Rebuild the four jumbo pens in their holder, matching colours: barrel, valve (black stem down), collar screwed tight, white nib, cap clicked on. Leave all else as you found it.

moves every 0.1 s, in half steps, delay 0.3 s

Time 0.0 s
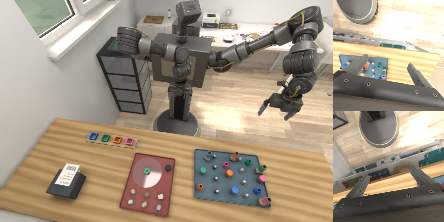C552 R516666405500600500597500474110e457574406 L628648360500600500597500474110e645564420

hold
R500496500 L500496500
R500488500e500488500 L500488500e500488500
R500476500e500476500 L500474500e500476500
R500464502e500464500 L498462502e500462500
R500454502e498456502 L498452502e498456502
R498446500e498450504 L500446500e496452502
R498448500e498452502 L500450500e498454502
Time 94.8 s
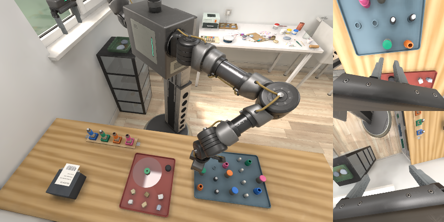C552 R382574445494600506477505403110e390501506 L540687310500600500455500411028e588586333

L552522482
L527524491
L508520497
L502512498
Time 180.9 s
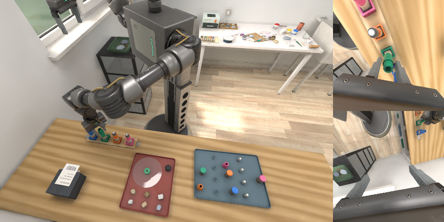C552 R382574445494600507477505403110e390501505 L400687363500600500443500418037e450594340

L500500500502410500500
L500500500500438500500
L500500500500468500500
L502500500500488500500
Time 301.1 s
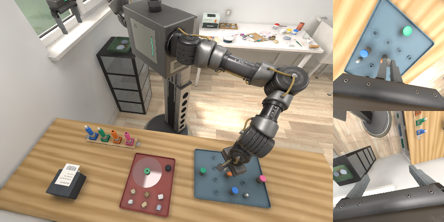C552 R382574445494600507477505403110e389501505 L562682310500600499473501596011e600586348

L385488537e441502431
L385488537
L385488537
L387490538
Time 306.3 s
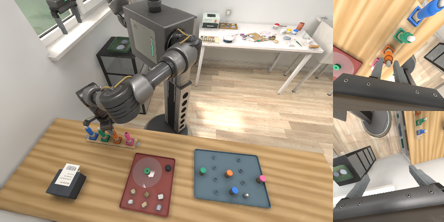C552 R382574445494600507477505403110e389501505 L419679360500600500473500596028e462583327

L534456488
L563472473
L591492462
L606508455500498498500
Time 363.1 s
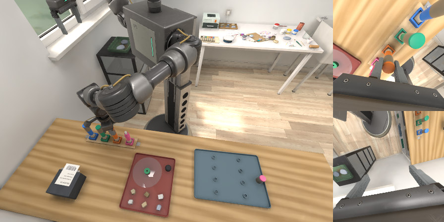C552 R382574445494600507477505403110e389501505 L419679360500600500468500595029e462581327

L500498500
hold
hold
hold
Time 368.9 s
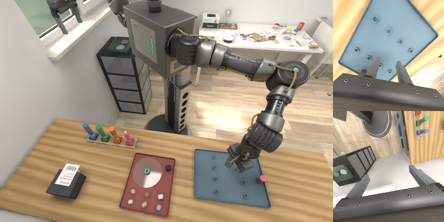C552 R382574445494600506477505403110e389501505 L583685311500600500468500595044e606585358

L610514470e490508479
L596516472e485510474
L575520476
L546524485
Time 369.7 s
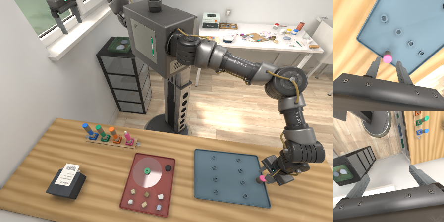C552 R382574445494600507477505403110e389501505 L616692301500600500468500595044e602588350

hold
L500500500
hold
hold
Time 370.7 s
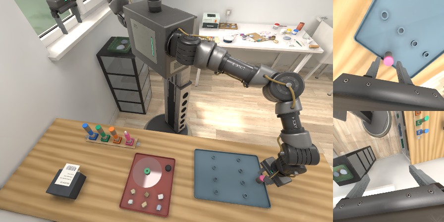C552 R382574445494600506477505403110e389501505 L617698301500600500468500595044e600592348

Le503520508
hold
hold
L500500500500500500460
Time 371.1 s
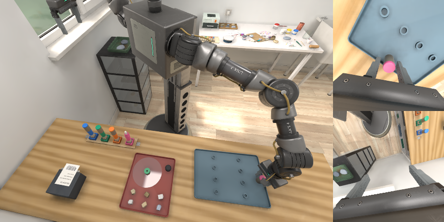C552 R382574445494600507477505403110e389501505 L617703301500600500468500595044e599597348

L500500500500500500460
L500500500500500500460
L500500500500500500460
hold
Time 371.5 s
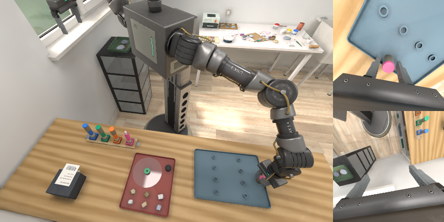C552 R382574445494600507477505403110e389501505 L617703301500600500468500595044e599597348

hold
hold
hold
L500480500
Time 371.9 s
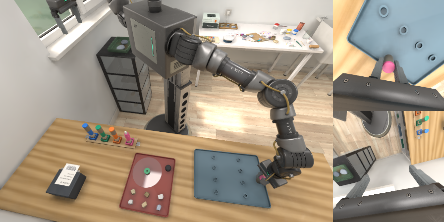C552 R382574445494600507477505403110e389501505 L617703301500600500468500595029e599597348

L496458502
L481444508
L458442513
L429454522e525476543
L404468528e522492539
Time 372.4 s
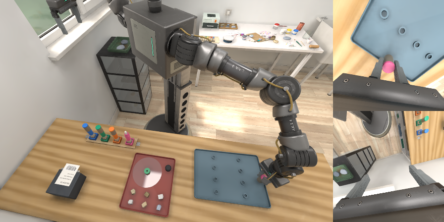C552 R382574445494600507477505403110e389501505 L615697301500600500468500595029e601592351

L392480532e517500532
L386482533e510502519
L388482534e503500506
L388482534e497502494
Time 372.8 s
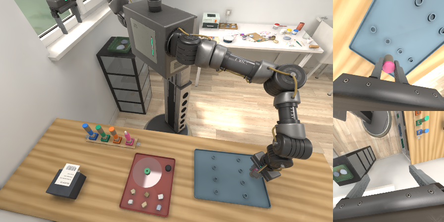C552 R382574445494600507477505403110e389501505 L599689306501600500468501595029e606589358

L388482534e493506487
L388482532e485494470
L388482532e479480455
L390482534
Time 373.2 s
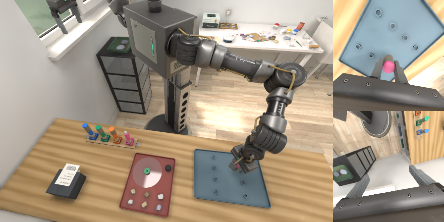C552 R382574445494600507477505403110e389501505 L576686314501600500468501595029e606589358

L388482534
L390480530
L388482530
L386482526
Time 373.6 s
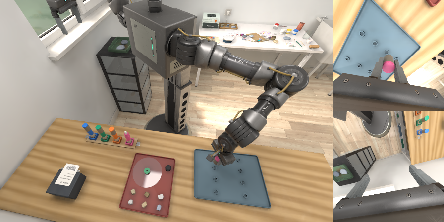C552 R382574445494600507477505403110e389501505 L554682320500600500468501595029e601586348

L385482519
L384482513
L384482509
L386482507
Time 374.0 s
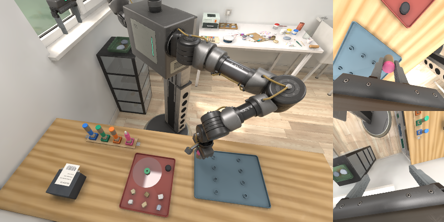C552 R382574445494600507477505403110e389501505 L532678326500600500468500595029e586585332

L386482511
L387482520
L390482530e365488447
Re502500500 L389482538e358476456
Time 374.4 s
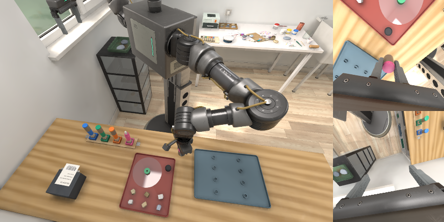C552 R382574445494600507477505403110e389501505 L509675328500600500468500595029e563584316

L392482546e351468467
L397482553e353470480
L401480557e352470493
L403480558e356472506
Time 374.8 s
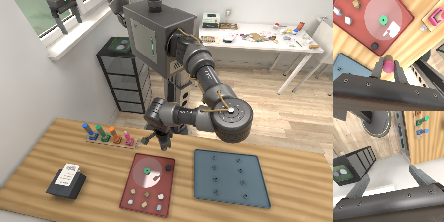C552 R382574445494600507477505403110e389501505 L487671335500600500468500595029e535580307

L399480553e363474515
L394482545
L391482538
L394484532
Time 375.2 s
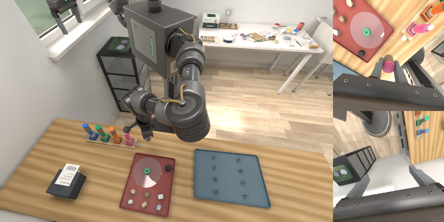C552 R382574445494600507477505403110e389501505 L467668347500600500468500595029e506574308

L402488527
L421496523
L450510517
L475520507
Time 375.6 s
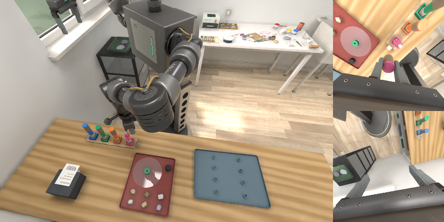C552 R382574445494600507477505403110e389501505 L446664354500600500468500595029e485572314

L492520501
L498512498
hold
hold
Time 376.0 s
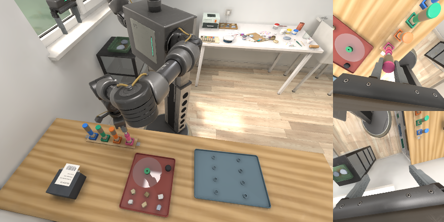C552 R382574445494600507477505403110e389501505 L439667356500600500468500595029e478574317

hold
L502514502
L502528502
L502540502e492522503
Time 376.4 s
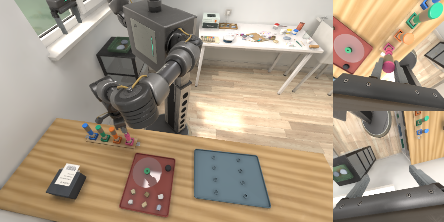C552 R382574445494600506477505403110e389501505 L439668356500600500468500595029e478575317

L500540500
L500540500
L500532500
L500522500
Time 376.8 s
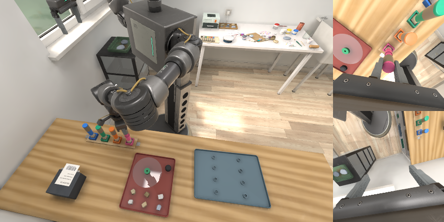C552 R382574445494600507477505403110e389501505 L439675357500600500468500595029e477579317

L500512500
hold
L500504500
hold
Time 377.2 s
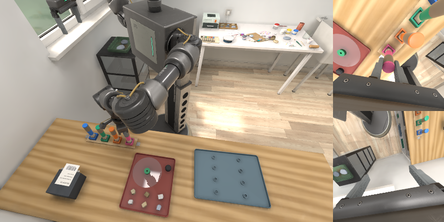C552 R382574445494600506477505403110e389501505 L439679357500600500468500595029e476582317

hold
hold
L502510500
L502516500
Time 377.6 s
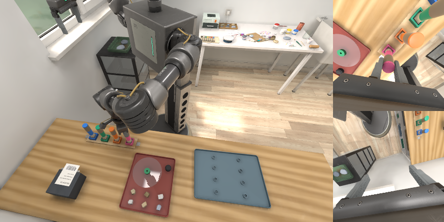C552 R382574445494600506477505403110e389501505 L439679357500600500468500595029e476583317

L502522500
L502526500
L500526500
L502528500
hold
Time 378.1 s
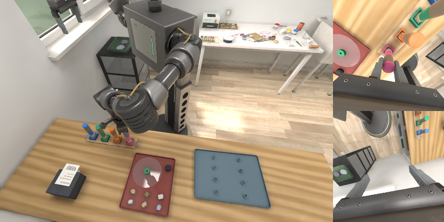C552 R383574446494600506477505403110e389501505 L439680357500600500468500595029e476583317

hold
hold
hold
L502514500
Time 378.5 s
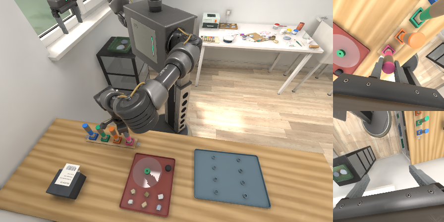C552 R383574446494600506477505403110e389501505 L439680357499600500468500595029e476584317

L502504500
L502496500
L502488500
L502484500
hold
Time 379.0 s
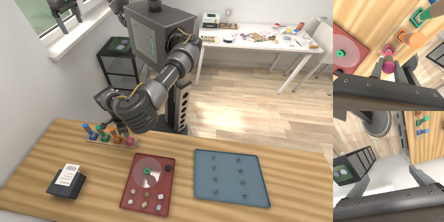C552 R382574445494600506477505403110e389501505 L439680357500600500468500595029e477583317

L502494500
hold
hold
hold
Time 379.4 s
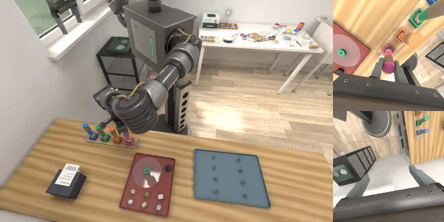C552 R382574445494600506477505403110e389501505 L439678357499600500468500595029e477582317

hold
L502508500
L502516500
L502518500
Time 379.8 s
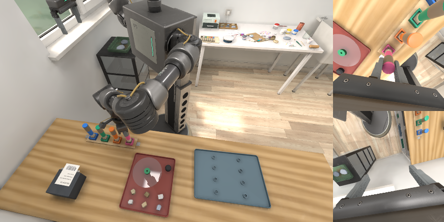C552 R382574445494600507477505403110e389501505 L439678356500600500468500595029e477582317

hold
L502504500
hold
L502504500
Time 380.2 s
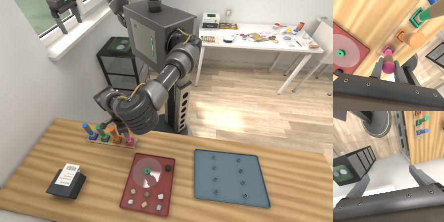C552 R382574445494600507477505403110e389501505 L439680357499600500468500595029e477584317

hold
hold
L502504500500500498515
hold
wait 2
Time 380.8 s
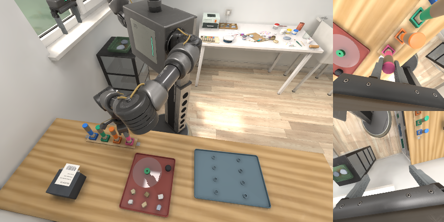C552 R382574445494600506477505403110e389501505 L439680357500600500468500595029e477584317

hold
hold
L500478500
L500454500500500500540
L500422500500500502540
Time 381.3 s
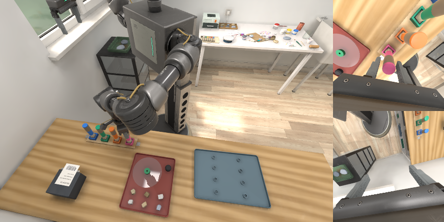C552 R382574445494600507477505403110e389501505 L440681357500600500468500595044e476584318

L504404502500500500540e508412503
L515400510500500500540e514396504
L526416515500500498540e515412506
L526444515500500500534
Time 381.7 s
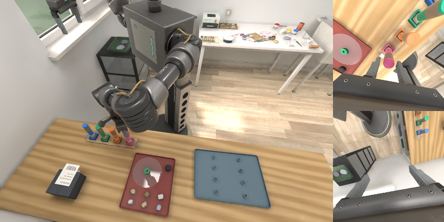C552 R382574445494600507477505403110e389501505 L440670357499600500468500595054e478574317

L519472510
L510490503
hold
hold
